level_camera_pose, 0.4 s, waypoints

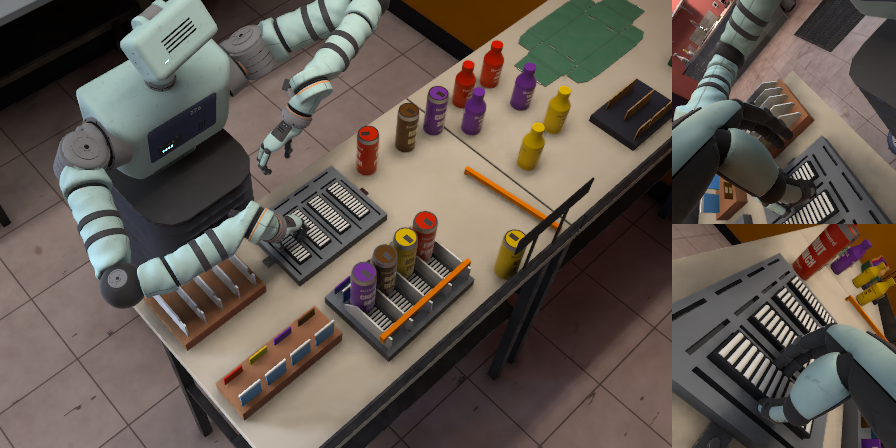R -105 1473 961, -2 100 -2, 75 3 66, 31, tips 12 17 104, 20 60 105, 5 60 105. L -130 1327 1079, 0 100 0, 73 0 68, 46, tips 13 -10 105, 20 -69 105, 6 -69 105. Base. Camera 1511, 0 82 57, 100 0 0
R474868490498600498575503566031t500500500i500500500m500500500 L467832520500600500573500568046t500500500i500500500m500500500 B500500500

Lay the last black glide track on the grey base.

R474868490498600498575503566035t500498500i500503500m500503500 L467832520500600500573500568047t500501500m500499500
